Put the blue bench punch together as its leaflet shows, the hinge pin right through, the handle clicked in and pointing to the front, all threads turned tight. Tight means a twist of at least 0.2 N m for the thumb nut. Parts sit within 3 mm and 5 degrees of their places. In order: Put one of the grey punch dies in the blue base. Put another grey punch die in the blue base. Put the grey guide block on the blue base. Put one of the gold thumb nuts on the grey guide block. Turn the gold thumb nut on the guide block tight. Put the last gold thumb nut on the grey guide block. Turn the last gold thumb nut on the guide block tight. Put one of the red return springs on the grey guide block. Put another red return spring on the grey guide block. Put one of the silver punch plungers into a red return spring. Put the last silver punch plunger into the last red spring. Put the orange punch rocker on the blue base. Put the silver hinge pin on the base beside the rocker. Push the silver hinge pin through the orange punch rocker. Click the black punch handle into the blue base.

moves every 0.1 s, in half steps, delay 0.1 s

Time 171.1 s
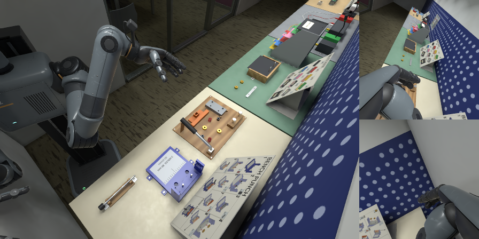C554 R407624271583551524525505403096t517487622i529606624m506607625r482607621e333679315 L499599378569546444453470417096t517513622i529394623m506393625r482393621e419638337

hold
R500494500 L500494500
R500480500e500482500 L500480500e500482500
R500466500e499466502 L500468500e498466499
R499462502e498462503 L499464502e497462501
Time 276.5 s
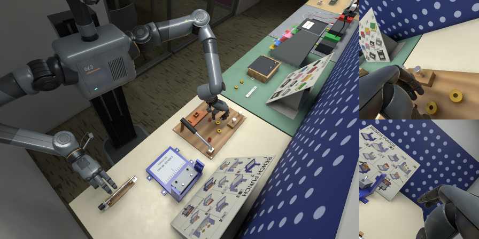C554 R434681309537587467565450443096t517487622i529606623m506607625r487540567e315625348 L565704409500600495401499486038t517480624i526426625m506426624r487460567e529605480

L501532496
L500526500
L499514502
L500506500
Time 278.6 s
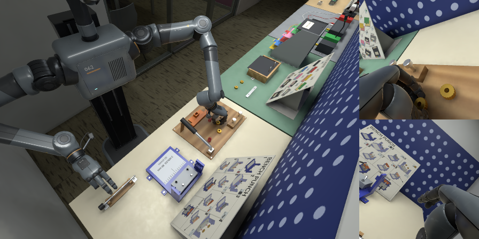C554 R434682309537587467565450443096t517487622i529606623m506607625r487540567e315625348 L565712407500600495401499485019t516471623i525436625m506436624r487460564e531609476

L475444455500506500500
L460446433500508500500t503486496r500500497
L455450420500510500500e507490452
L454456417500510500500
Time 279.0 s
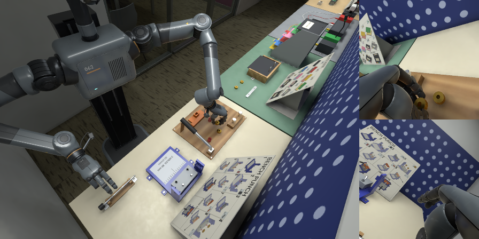C554 R434681309537587467565450443096t517487622i529606623m506607625r487540567e315625348 L561703401500600495401500488019t516471624i525436625m506436624r487460561e531606474

L452458416500510500500i499509497r500499498
L449460417500510500500
L451462415500510500500
L451464415500510500500r500499499
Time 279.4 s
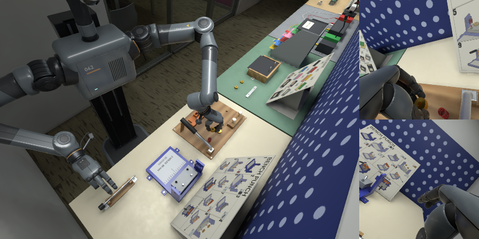C554 R434682309537587467565450443096t517487622i529606623m506607625r487540567e315625348 L550692380500600495400500497019t517471624i525436625m506436624r487459558e533605462

L449466414500510500500
L447468413500512500500r500499499
L450472412500512500500t502484495i499510497m500506497
L450476412500510500500t502482495m500507497r500499500
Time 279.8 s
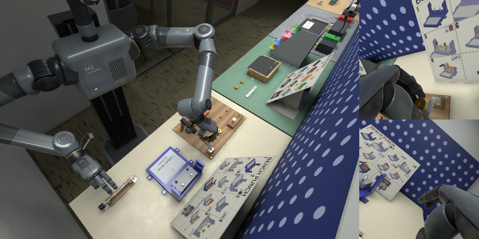C554 R434682309537587467565450443096t517487622i529606623m506607625r487540567e315625348 L539685362500600495400500505019t517471624i525436625m506436624r487458557e532605447

L448478411498510499500t502480494i499511497m500508497
L448482411498510499500m500508497
L447488410499512502500
L447494410499512502500t503481494
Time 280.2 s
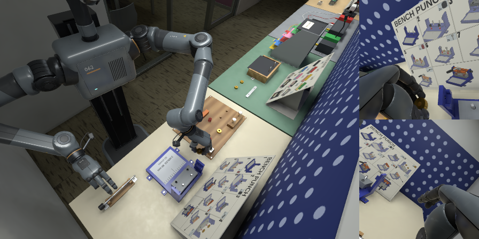C554 R434682309537587467565450443096t517487622i529606623m506607625r487540567e315625348 L528680342500600495401500512018t516470624i525436625m506436624r486457557e527606430

L447508413498510499500
L451520415498510499500
L457542424498510499500
L464560438498508499500
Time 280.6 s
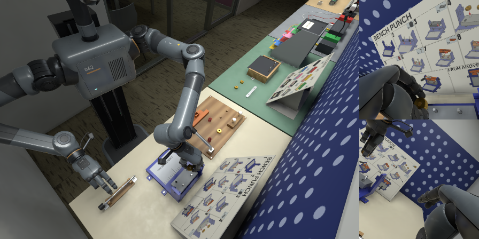C554 R434682309537587467565450443096t517487622i529606623m506607625r487540567e315625348 L517682323499600496402500520018t517470624i525436625m506436624r486457557e518610413

L476564463
L491556485497502501500
L501532496
hold
